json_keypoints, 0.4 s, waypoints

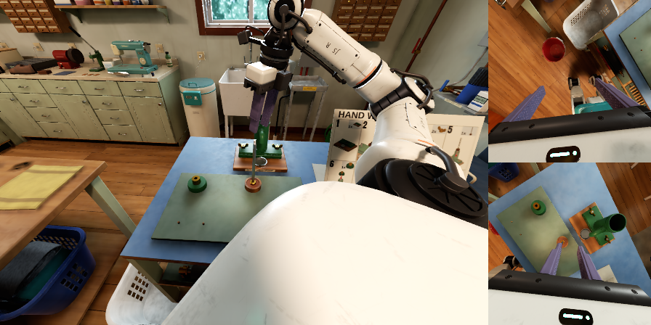R 348 -472 247, 18 -3 -98, -15 -99 1, 40. L 338 159 288, 0 0 -100, 0 -100 0, 128. Base. Head -55 40. Camera 119 -69 492, 44 -62 -64, -82 -58 0
{"right": {"points": [326.8, -467.7, 365.2, 352.4, -442.2, 247.0, 343.7, -501.3, 247.5]}, "left": {"points": [337.6, 158.8, 408.3, 337.8, 84.6, 288.4, 337.4, 232.6, 288.2]}, "base": [0.0, 0.0, 0.000], "head": [-0.957, 0.701]}

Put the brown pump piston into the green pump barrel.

{"right": {"points": [324.2, -441.2, 357.4, 351.7, -414.3, 239.9, 343.3, -473.5, 239.6]}, "left": {"points": [337.6, 158.8, 408.1, 337.8, 84.5, 288.3, 337.4, 232.5, 287.9]}, "base": [0.3, -0.1, 0.001]}
